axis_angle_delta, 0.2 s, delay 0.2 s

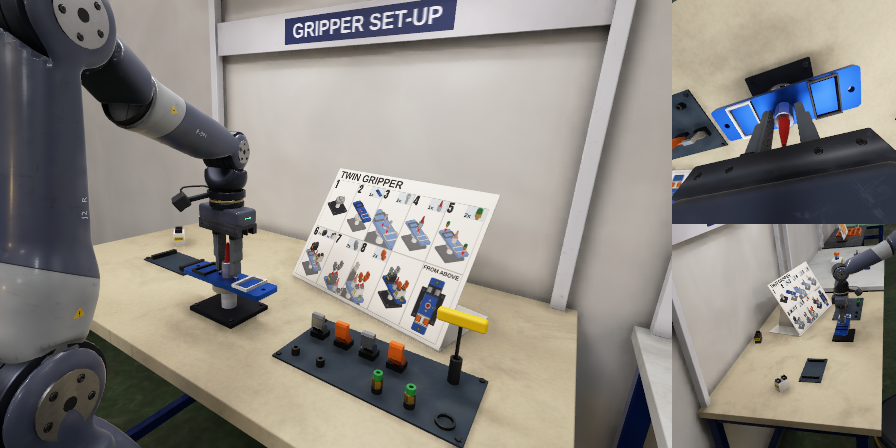R 423 113 96, -1 0 -100, 2 100 0, 31. Base. Camera -42 -423 373, 82 51 -26, 54 -84 5

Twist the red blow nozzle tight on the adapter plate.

position: 0.1 0.0 0.1; rotation: -0.71 0.33 0.62 0.1; gripper: 0.0
